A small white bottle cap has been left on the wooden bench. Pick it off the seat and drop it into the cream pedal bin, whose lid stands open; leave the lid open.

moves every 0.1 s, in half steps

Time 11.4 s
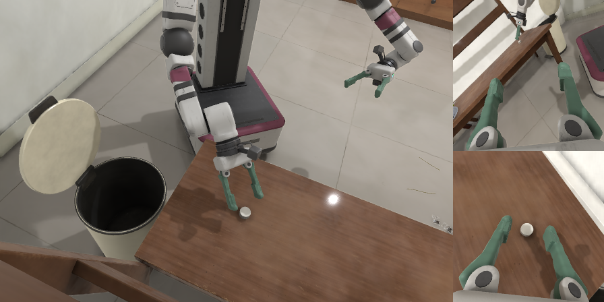C552 R530663338537565433412500452060e479612425 L631651445426520436444534576100e632599504

hold
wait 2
L500500500
hold
R503508493
R507522484502498500500
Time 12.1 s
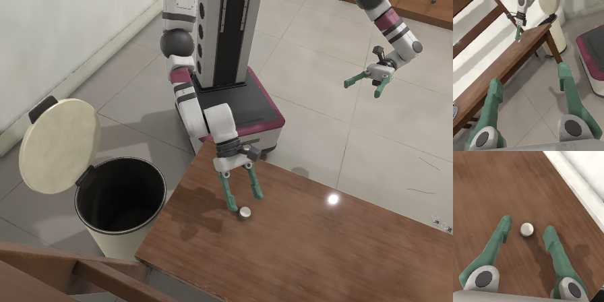C552 R530663337537565433412500452060e480612424 L631651445426520436444534576100e632599504

R507528483
R506528487
R505524493
R501516496
R500508498
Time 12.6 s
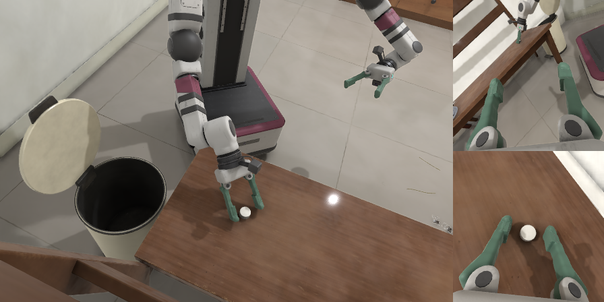C552 R532670334538565434413501451060e485609418 L631651445426520436444534576100e632599504

R500502500
hold
R500500500498500502462
hold
R500500500
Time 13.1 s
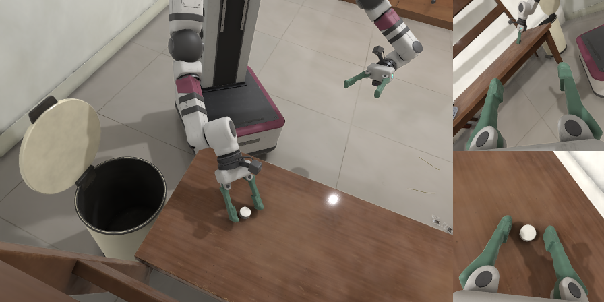C552 R532671334537565434413499451060e486609418 L631651445426520436444534576100e632599504

hold
hold
hold
hold
hold
hold
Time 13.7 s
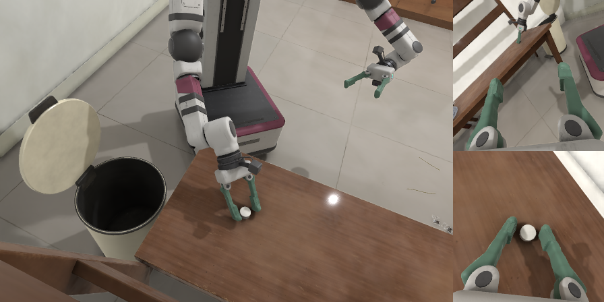C552 R532671334537565434413499451038e486609418 L631651445426520436444534576100e632599504

hold
hold
hold
hold
hold
R500478500502500498500
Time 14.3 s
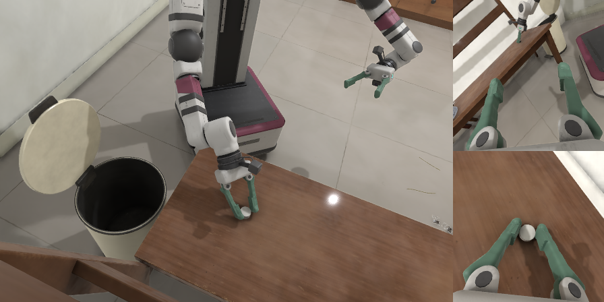C552 R532671334537565434413499451028e486609418 L631651445426520436444534576100e632599504

R498458498
R491446497500500500500
R492444499
R494464499
R498488498
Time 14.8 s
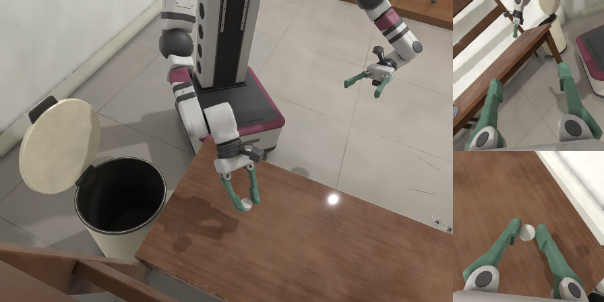C552 R530658334537565434413500451028e479610421 L631651445426520436444534576100e632599504

hold
hold
R474500501500506500500
R441500502502512500500
R416502507502514498500
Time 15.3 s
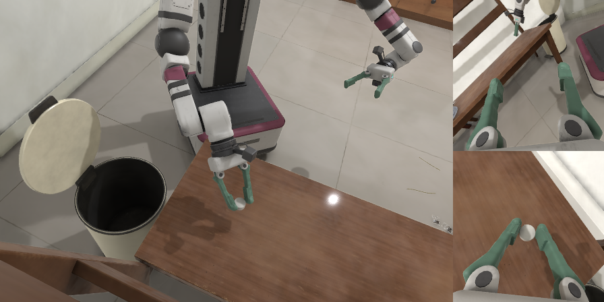C552 R526658334535565433411500454028e475611422 L631652445426520436444534576100e632599504

R400504509500516498500
R395504512500518500500
R395506516500520502500
R394508519502520502500
R394510521502520500500
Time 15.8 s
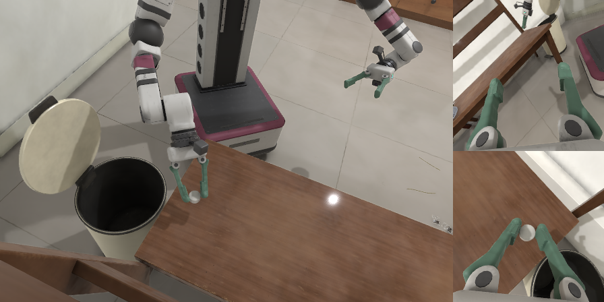C552 R498659337524566429405501469028e457610430 L631651445426520436444534576100e632599504

R396514522502520502500
R399518524505522503500
R401526526507524503500
R403536527507524503500
R408550528509524505500
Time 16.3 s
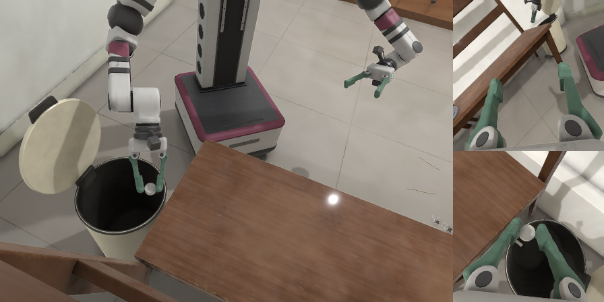C552 R467666345506570429400501492028e444606437 L631651445426520436444534576100e632599504

R418558529511524506500
R440554527511520504500
R461546523509516505500
R482526513
hold
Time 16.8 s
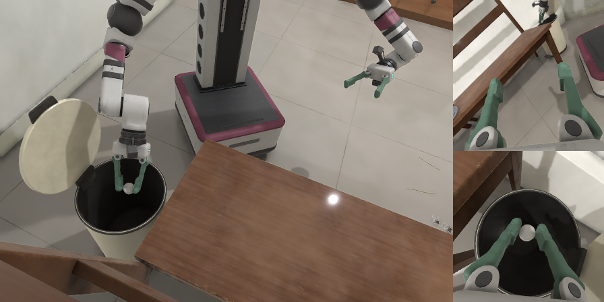C552 R452679351493575434400497508028e444606438 L631651445426520436444534576100e632599504

R500500500
R500500500
R500500500500500500527
hold
hold
hold
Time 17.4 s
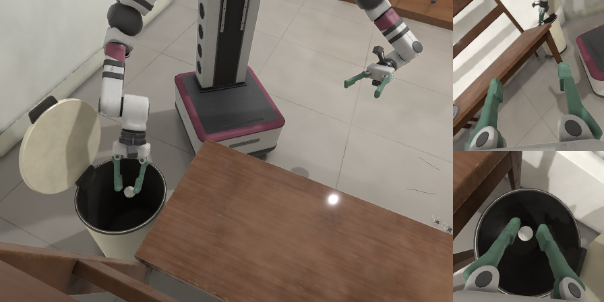C552 R452679351492575435400497508032e444606438 L631651445426520436444534576100e632599504

hold
hold
hold
hold
R500496500500500500540
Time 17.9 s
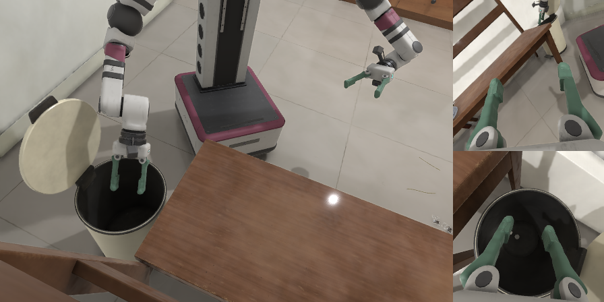C552 R452679351492575435400497508055e444606438 L631651445426520436444534576100e632599504

R499470504500500500540
R496442511500500500540
R495422517500500500540
R494412523500500500540
R495420527500500500537
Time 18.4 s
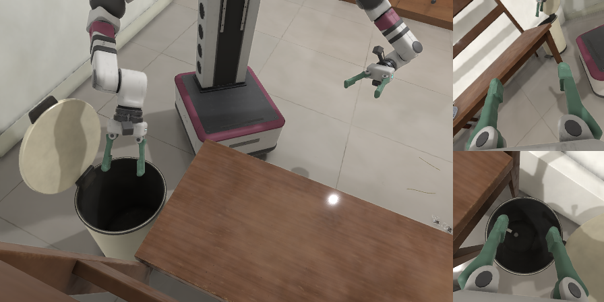C552 R451660356492575434400497508076e433599443 L631651445426520436444534576100e632599504

R494438523
R496466513
hold
hold
hold
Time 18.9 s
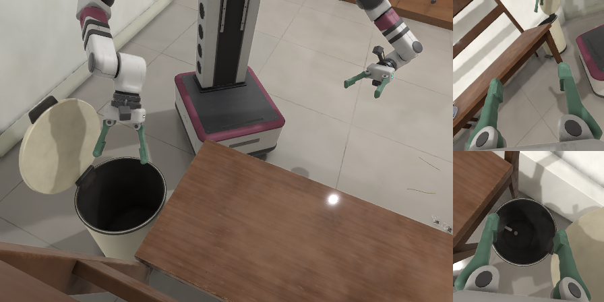C552 R450654358492575435400497508100e427593445 L631651445426520436444534576100e632599504

hold
hold
hold
hold
hold
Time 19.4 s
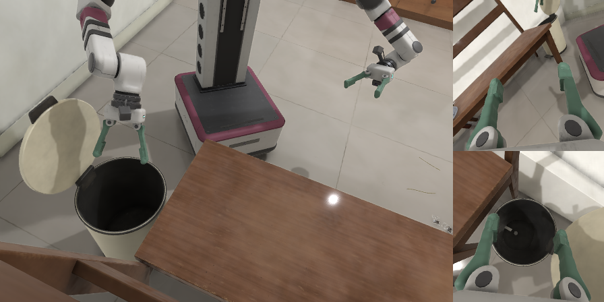C552 R450654358492575435400497508100e427593445 L631651445426520436444534576100e632599504

done
